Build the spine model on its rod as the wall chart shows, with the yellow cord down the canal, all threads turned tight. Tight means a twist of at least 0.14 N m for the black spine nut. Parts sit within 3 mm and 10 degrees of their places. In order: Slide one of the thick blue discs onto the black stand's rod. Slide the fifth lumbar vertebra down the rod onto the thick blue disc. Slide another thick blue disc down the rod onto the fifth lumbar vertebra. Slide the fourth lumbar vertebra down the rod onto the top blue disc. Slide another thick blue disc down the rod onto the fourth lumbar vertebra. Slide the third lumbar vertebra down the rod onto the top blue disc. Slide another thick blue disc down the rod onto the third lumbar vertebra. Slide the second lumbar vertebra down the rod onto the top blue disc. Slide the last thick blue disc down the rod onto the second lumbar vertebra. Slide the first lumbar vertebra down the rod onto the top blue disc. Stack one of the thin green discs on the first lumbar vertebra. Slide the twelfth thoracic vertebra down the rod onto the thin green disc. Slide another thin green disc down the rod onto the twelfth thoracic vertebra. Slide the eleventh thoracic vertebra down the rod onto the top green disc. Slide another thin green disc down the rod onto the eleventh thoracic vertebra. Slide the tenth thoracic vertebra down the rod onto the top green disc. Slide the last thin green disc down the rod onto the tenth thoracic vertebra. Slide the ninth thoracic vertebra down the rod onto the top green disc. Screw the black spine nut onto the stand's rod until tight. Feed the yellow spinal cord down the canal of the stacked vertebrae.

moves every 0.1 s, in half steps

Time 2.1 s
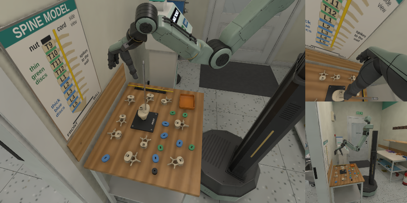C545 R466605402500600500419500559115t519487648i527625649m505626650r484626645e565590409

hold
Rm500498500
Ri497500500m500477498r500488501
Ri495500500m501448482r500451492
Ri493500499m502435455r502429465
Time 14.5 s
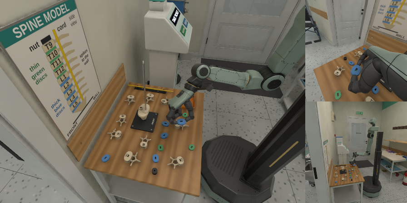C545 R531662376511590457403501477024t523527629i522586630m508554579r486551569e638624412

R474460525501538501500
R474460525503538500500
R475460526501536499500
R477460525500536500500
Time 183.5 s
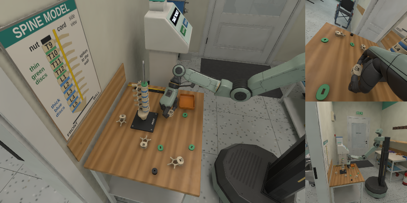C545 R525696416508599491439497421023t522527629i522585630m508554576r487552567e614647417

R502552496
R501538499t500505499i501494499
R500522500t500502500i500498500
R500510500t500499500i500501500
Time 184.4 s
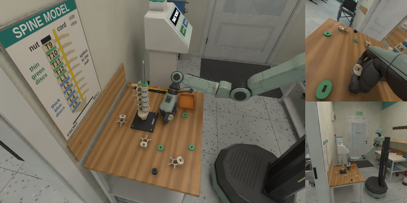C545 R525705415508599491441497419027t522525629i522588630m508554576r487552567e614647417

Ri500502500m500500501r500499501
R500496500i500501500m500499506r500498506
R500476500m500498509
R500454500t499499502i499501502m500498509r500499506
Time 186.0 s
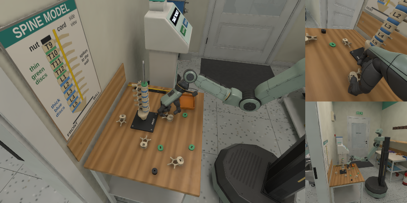C545 R523693413503598481403499477031t521521631i521591632m508552589r487549580e628660409

R499500499496536498500
R499500496496536498500
R500502497497538500500
R499500499497538500500
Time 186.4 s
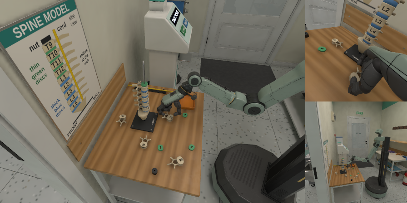C545 R522693413498597478400499506031t521521631i521591632m508552589r487549580e633663405

R500500497496536501500
R500500497496536501500
R500502497496536501500
R500500497496536501500
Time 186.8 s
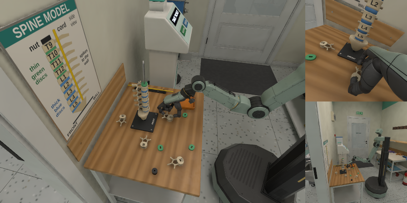C545 R522693412490596476406499535031t521521631i521591632m508552589r487549580e637665401

R503500497496536501500
R501500499497536503500
R500500497497536503500
R502500496496536504500
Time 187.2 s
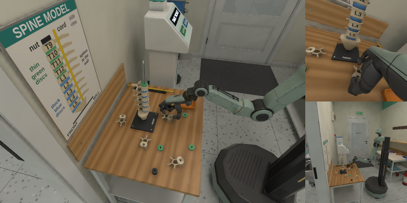C545 R522693412482595476420500560031t521521631i521591632m508552589r487549580e640667397

R503500497496536504500
R503500497496536504500
R502500496496536504500
R503500497497536503500
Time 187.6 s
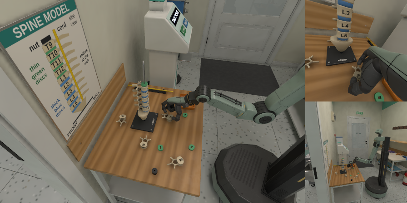C545 R522693411472594479440500580031t521521631i521591632m508552589r487549580e641668394

R503500497498536504500
R503500494497536506500
R504500496497536506500
R504500496500536506500
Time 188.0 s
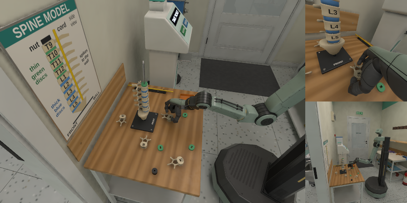C545 R522693411463592486465500594031t521521631i521591632m508552589r487549580e640667391

R503500494500536506500
R504500496498536507500
R504498496500536508500
R506500494501536507500
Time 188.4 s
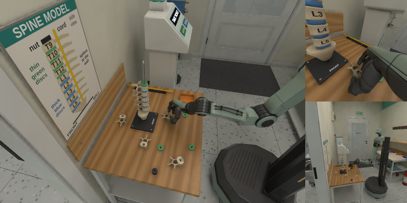C545 R523693410455589497492499600031t521521631i521591632m508553589r487549580e638666388

R506500494501536507500
R504500493501536507500
R504500493501536507500
R506500494503536506500
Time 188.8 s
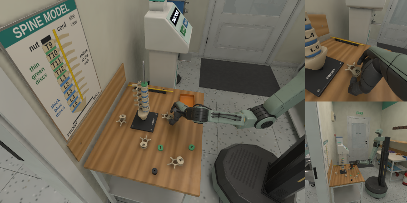C545 R524692410451586512521499598031t521521631i521591632m508553589r487549580e633664384

R506500494503536506500
R504500493504536507500
R506500492504534507500
R506500494503532506500
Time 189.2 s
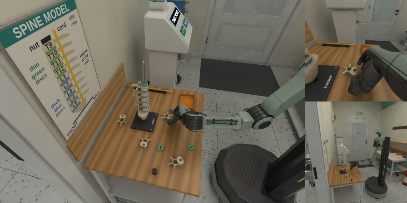C545 R525692409451583528547498588031t521521631i521591632m508553589r487549580e626660380

R504500496503524503500
R503498497503516503500
R501498499501508501500
hold
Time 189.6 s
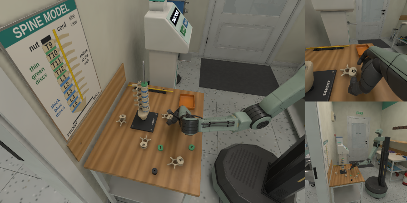C545 R526692409453581536559498581031t521521631i521591632m508553589r487549580e622657379

hold
R497512517
R492526532
R491538534
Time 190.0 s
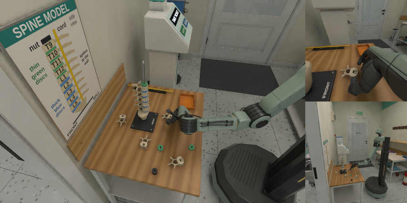C545 R525695412454581536559497581031t521521631i521591632m508553589r487549580e621656380

R492542527
R497538514
R500530503t500502498i500498498
R500518500t501505498i501495498
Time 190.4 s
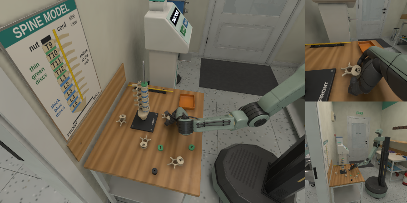C545 R524703416454581536559497581031t521522630i521591632m508553589r487549580e621656381

R500508500t501508498i501492498
Rt500506500i500497500
Rt500501499i500499499m500500499r500500499
Rt500502498i500497498m500500496r500500496
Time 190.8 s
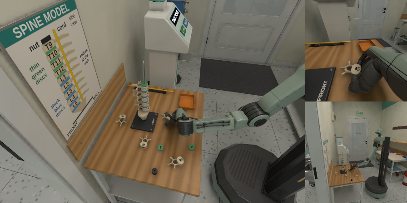C545 R524704416454581536558497581023t522527629i522587631m508553589r487549580e620656381

Rt501504498i501494497
Rm500500496r500500496
Rt501507499i501493499m500500496r500500497
Rm500500496r500500497
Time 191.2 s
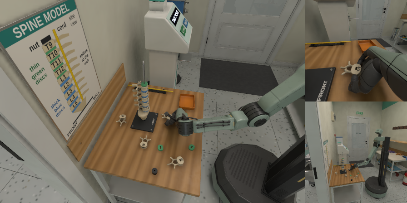C545 R524705416454581536558497581023t522527628i523585629m508553584r487549575e620656381

Rm500500496r500500497
R500498500t501508498i501493498m500500496r500501497
R500488500r500501497
R501476501m500500497r500501497
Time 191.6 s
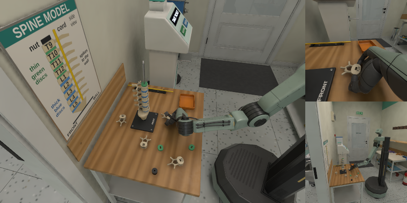C545 R524704416454581536558498581022t522527629i522585630m508553579r487549571e621656381

R501458501m500501497r500501497
R500442500
R496422504
R490406510501498501500r499501499
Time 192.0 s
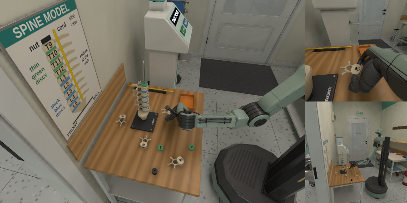C545 R524691416454581536558498581023t522528629i522585630m508554576r487550568e620656382

R484402512503494503500
R481402515503492503500
R480402517503492503500
R478402518503492503500
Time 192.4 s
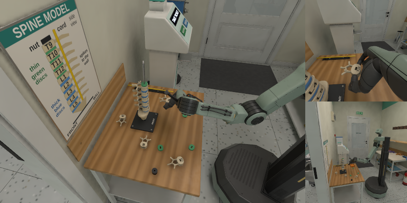C545 R520668419450580534554498584023t522528629i522585630m508554576r486551567e616653382

R477404519504492504500
R477404519504492504500
R478404518503490503500
R477404516501490504500
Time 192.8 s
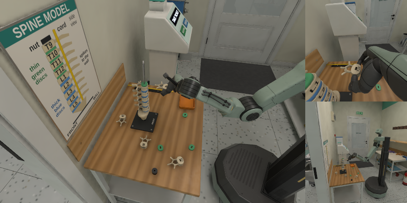C545 R515647423446578532547497588023t522528629i522585630m508554576r486551567e609647384

R476402515503490506500
R474402514504490504500
R474402511503488503500
R472404508500488503500
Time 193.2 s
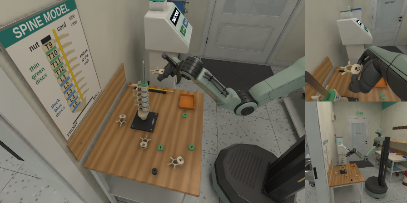C545 R509624426441576528540497592023t522528629i522585630m508554576r486551567e601638385

R469404502500488503500
R466404496501488501500
R461410482499488499500
R454420469497488497500
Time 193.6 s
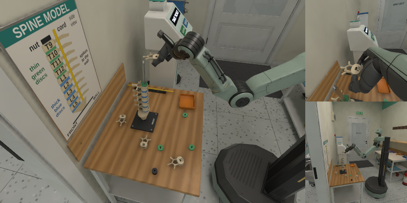C545 R501604425439576522531498595023t522528629i522585630m508554576r486551567e590624385

R447442456497488494500
R445466448496490493500
R456484454496494493500
R470494465499496496500
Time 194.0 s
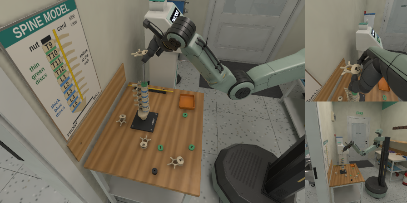C545 R490595414442580516525498597023t522528629i522585630m508554576r486551567e583608381

R485498484
R496500496499498501500
hold
hold
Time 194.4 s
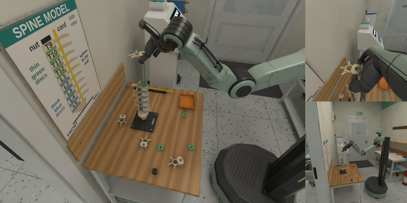C545 R488595412442580515524499597023t522528629i522585630m508554576r486551567e583606380

R501508499
R500518497
R499518499
R500514500
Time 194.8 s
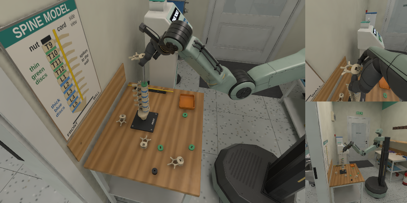C545 R487598412442580515524499597023t522528629i522585630m508554576r486551567e584608380

hold
hold
hold
hold
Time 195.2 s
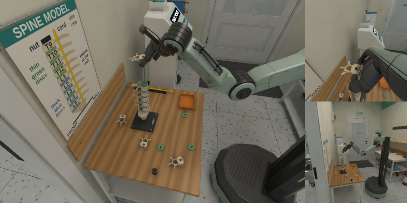C545 R488598412442580515524499597023t522528629i522585630m508554576r486551567e584609380

R500510500
R500520500
R501524501
R501526501
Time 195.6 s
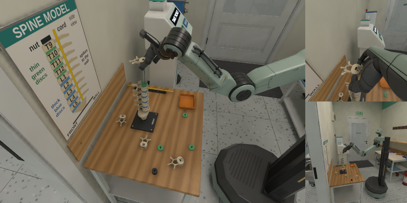C545 R488603412442580515524499597023t522528629i522585630m508554576r486551567e585611380

R500538500
R500550500
R500564500
R500572500
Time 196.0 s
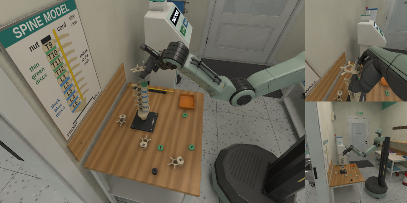C545 R487615412442580515524499597023t522528629i522585630m508554576r486551567e588618380

R500572500
R500564500
R501548501
R501532501t500506498i501495499
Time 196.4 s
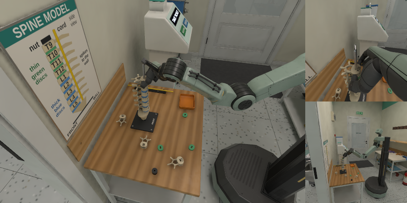C545 R488628412442580515524499597023t522528629i522585630m508554576r486551567e592625381

R500518500t500502500i500498500
R500506500t500499500i500501500
hold
Rt500499500
Rt500499500i500501500
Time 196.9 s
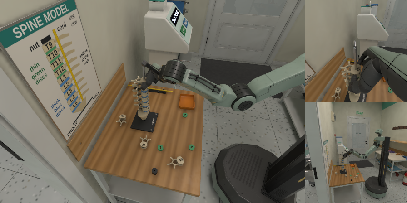C545 R488629412442580515524499597025t522526629i522586630m508554576r486551567e592627381

R500500500t500497500i500503500
Rt500496500
Rt500497500m500500501r500500501
Rt500499500m500499506r500498506
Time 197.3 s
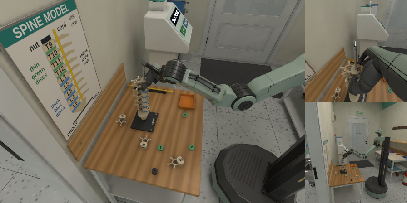C545 R487630412442580515524499597030t522522629i522589630m508554577r486551568e592627381

R504498499t500501500m500500507r501499506
R520490495m500500507r501499506
R537486489i500498500m500500508r501499508
R554494478500498500500t500501500
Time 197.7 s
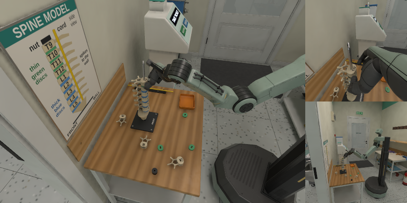C545 R493627410442580515523499597028t522524629i522588630m508553587r487549577e594629380

R560508464500496497500t500504499i500495499m500499502r500499502
R549538453499494496500t500502500i500499500m500500501r500500501
R534564446499490496500t500501500m500500501
R524578444500490494500
